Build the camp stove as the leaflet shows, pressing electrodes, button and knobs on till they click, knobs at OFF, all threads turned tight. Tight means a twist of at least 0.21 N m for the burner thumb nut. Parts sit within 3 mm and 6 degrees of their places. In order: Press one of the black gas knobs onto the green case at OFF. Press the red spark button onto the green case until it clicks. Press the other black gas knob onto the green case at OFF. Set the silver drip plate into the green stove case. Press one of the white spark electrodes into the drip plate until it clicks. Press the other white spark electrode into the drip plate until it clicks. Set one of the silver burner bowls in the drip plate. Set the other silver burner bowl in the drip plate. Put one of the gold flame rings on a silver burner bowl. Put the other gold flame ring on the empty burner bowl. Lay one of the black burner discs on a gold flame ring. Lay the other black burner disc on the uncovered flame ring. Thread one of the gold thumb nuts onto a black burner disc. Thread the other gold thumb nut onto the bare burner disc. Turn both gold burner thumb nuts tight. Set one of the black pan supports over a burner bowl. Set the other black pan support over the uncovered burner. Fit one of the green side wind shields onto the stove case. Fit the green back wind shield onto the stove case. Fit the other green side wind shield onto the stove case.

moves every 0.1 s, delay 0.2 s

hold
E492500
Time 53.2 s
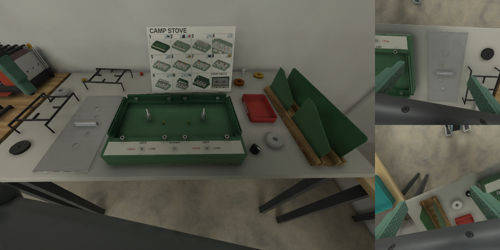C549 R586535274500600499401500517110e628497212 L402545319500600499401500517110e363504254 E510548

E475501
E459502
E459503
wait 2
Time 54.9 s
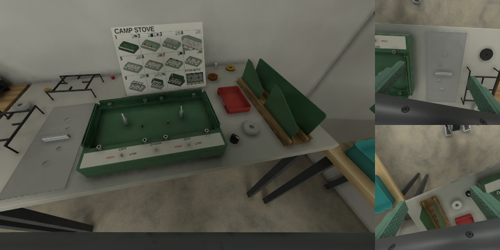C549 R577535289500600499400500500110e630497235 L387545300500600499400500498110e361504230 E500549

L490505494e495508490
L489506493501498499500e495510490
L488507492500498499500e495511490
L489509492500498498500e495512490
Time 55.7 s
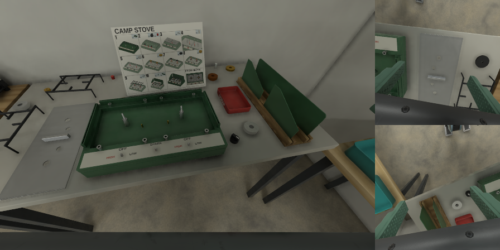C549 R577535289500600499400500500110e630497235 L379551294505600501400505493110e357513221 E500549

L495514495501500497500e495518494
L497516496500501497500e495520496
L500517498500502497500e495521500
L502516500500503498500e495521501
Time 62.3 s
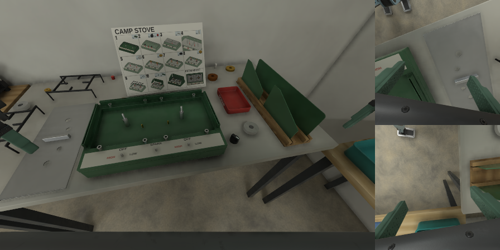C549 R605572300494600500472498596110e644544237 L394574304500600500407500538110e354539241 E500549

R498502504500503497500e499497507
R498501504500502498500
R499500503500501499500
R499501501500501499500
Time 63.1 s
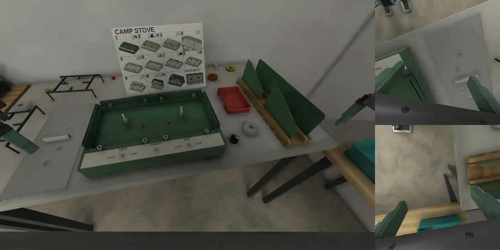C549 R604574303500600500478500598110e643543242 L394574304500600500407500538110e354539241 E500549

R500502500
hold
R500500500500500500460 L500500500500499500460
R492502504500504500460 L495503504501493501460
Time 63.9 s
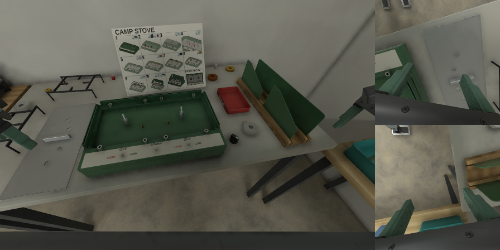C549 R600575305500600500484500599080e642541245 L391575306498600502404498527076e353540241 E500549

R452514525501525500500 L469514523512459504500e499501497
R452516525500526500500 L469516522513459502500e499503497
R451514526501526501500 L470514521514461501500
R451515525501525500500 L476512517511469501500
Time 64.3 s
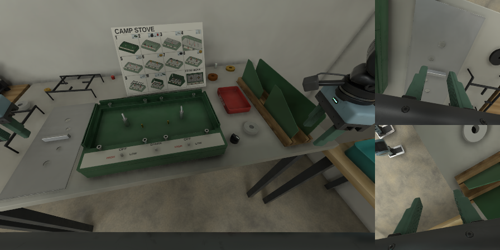C549 R581580315500600500518500598049e635540263 L379581314487598512405491469036e353540239 E500549

R452514525501525500500 L484509512508478500500
R452514525501525501500 L492504507505488500500
R455514523501524501500
R464511518501519500500
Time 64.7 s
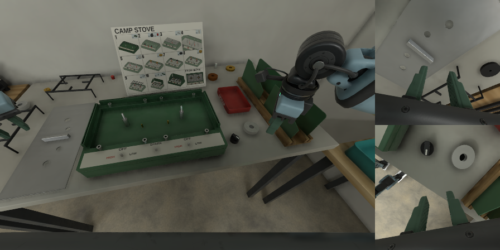C549 R559587326500600500554500584032e621542282 L369586322478596519430499428036e353541239 E500549

R475507513501513500500 L500500500501500500500
R487504507501507500500
R496502502 L500500499500500500500
R500500500
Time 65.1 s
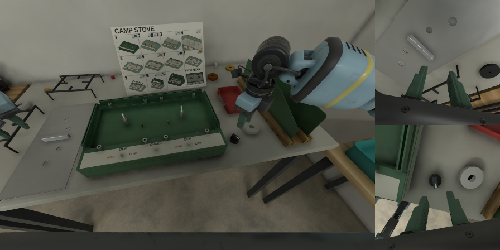C549 R544592334500600500576500565032e607544293 L368587322477595521433500426036e353541239 E500549

R500500500500500501500
hold
hold
R501510499
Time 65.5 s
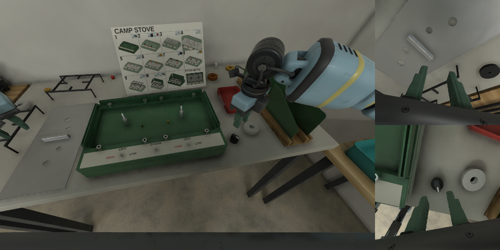C549 R542592335500600500577500564032e606545293 L368587322477595521433500426036e353541239 E500549

R501524498500501500500
R501535498e502513498
R501539498
R501534499
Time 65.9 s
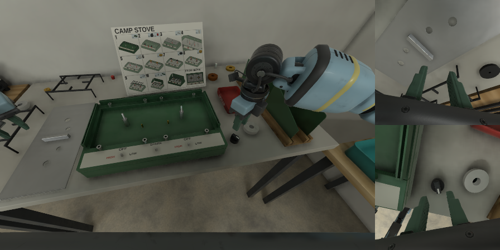C549 R543597334500600500578500563032e607547293 L368587322477595521433500426036e353542239 E500549

R501524499
R500513500
hold
hold
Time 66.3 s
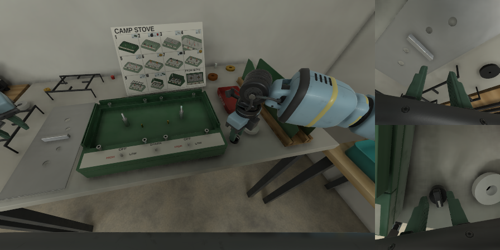C549 R543611333500600500578500563032e607553292 L368586322477595521433500426036e353541238 E500549

R500500500500500500468
hold
hold
hold
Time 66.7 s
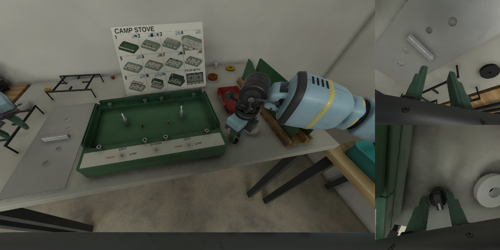C549 R543612334500600500578500563024e607553292 L368586322477595521433500426036e353541239 E500549

R500500500 L500500501
R500490499 L492497507
R499477499 L481492514
R496465499 L468488523
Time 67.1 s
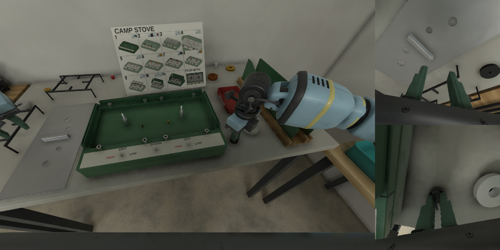C549 R543612333500600500578500563011e607553292 L367586322477595521433500426036e353541239 E500549

R493457498 L460486530
R487455496500499500500 L463486528
R482459493499495500500 L473490520
R482469493499480499500e487482508 L485494510
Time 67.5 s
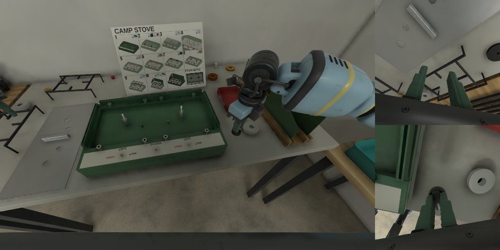C549 R541596333500600500578500563011e607547293 L353581333477595520433500426036e355541245 E500549

R484478494500463499500e489486506 L494497504e500496502
R485485494499454499500e488491506
R483486494499450500500
R482488494499451500500
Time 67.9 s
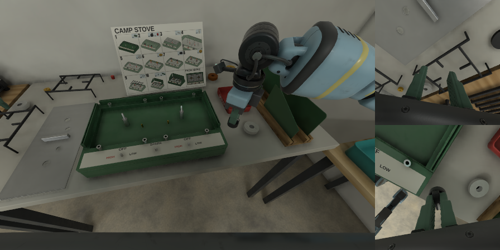C549 R533583330500600500548500588011e602540296 L348579337477595520433500426036e356539249 E500549

R480489493499451499500
R478490492500451499500e485488506
R477492492500450499500e485484505
R476493491499450499500e482489506
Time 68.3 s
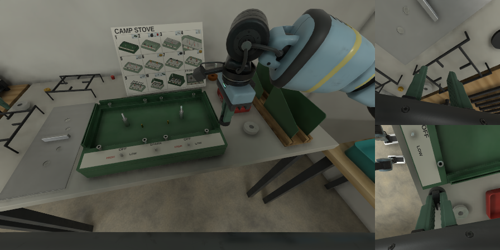C549 R525578327500600500475500597011e595538299 L348579337477595520433500426036e356539249 E500549

R475494491499450499500e479496507 L500500500
R475495492499451500500e481499506
R475495491499450500500
R476497491499450499500e482492504
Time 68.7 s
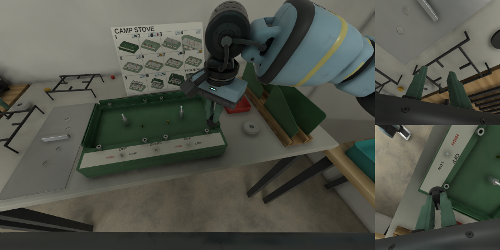C549 R514575323500600501416500554011e587533302 L348579337477595521433500426036e356539249 E500549

R478498492500450499500e482489503
R480499493500450499500e483494503
R482500494499451499500
R481504493499456499500
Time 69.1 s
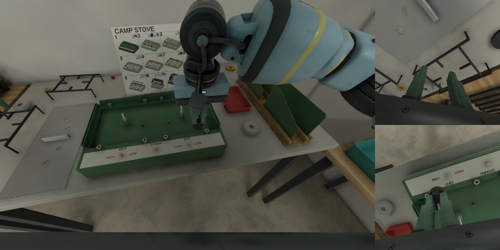C549 R504574320500600501402500482011e579530304 L348579337477595520433500426036e356539249 E500549

R478507492500463500500
R481514493500477500500
R488519496500491500500
R495515499500498500500
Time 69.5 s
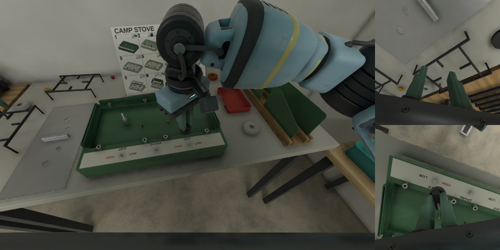C549 R495576316499600501430500429011e571532305 L348579337477595520433500426036e356539249 E500549

hold
hold
hold
R500500500 B500501499
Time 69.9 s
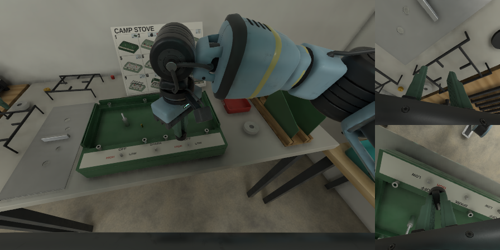C549 R493581316500600500433500426011e569535306 L348579337477595520433500426036e356539249 E500549

B500503495
B500508489
B500513482
B500517475
B501521469
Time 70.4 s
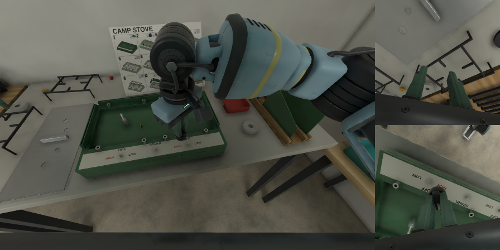C549 R493580316499600500433500426011e568535306 L347578337477595520433500426036e356539249 E500549

B501525464
B501529459
B501531455
B502534452
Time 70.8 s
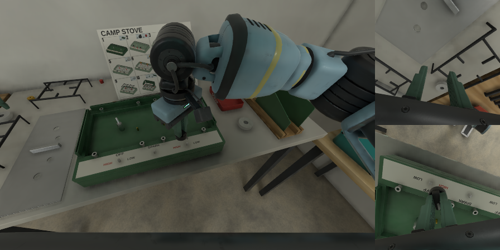C549 R493580316499600500433500426011e568535306 L348579337477595520433500426036e356539249 E500549

B502535449
B502536447
B502537446
B502538446
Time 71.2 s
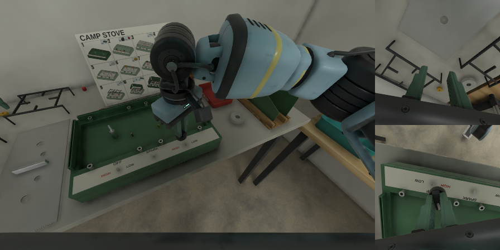C549 R493580316500600501433500426011e569535306 L348579337477595520433500426036e356539249 E500549

B502537447
B502536448
B502533451
B501531455
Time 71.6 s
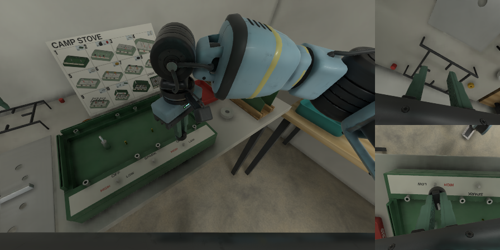C549 R493580316500600501433500426011e569535306 L348579337477595520433500426036e356539249 E500549

B501529458
B501525464
B501522468
B501518474
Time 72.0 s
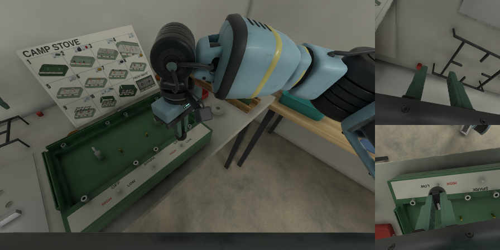C549 R493581316500600500433500426011e569535306 L348579337477595520433500426036e356539249 E500549

B500513480
B500509488
B500504494
hold
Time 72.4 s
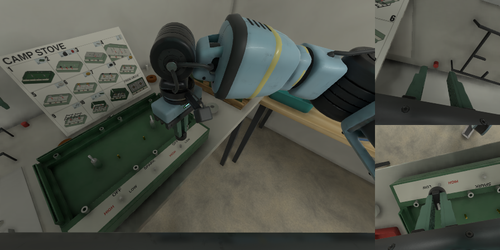C549 R493581315500600500433500426011e569535306 L348579337477595520433500426036e356539249 E500549

hold
hold
hold
hold
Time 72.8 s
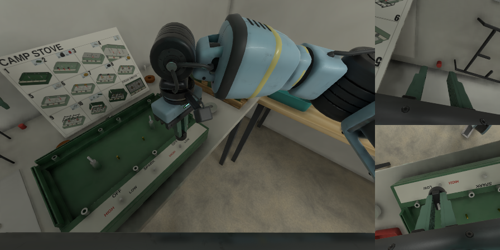C549 R493581316500600500433500426011e569535306 L348579337477595520433500426036e356539249 E500549

hold
hold
R498508500 L496490503
R496516500500499500500 L488480507
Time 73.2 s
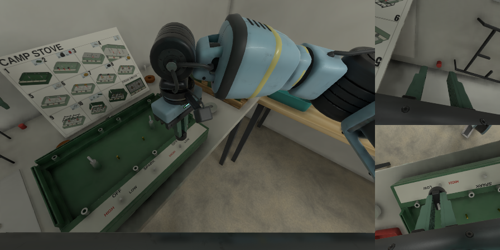C549 R493581316500600500433500426011e569535306 L348579337477595520433500426036e356539249 E500549

R496518501 L474477516
R497515501500499500500 L462483523
R498509501 L459503524500499500500
R499503500 L463525522
